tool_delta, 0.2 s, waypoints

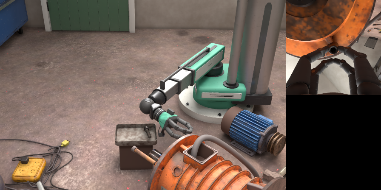R 182 874 1138, 69 13 -72, 66 31 69, 18, tips 19 -17 146, 18 17 146, -18 5 143, -18 -5 143. Camera 1184, 0 51 86, 100 1 0

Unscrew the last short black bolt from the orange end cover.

R501504500500501476484t500525488i500464480m500476484r500526484
